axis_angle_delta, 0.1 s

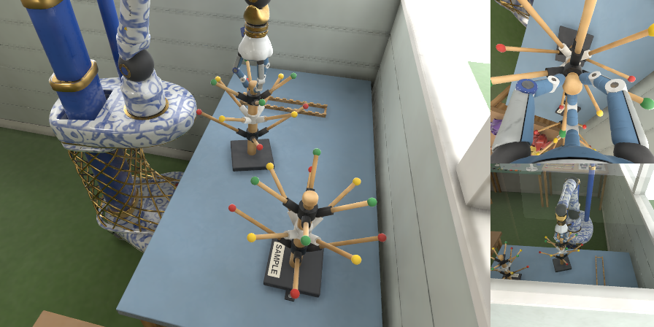R 453 -137 290, -1 -1 -100, 99 -11 -1, 26, tips 0 -21 146, 19 10 146, -18 10 146. Base. Camera 487 -980 819, -5 70 -71, 100 8 1

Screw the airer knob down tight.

position: 0.0 0.0 0.1; rotation: 0.00 0.00 -1.00 27.7; gripper: 1.1; thumb: 0.0 1.3 -0.6; index: -2.0 -0.9 -1.0; middle: 1.9 -1.1 -1.0
base: 0.0 0.0 0.0
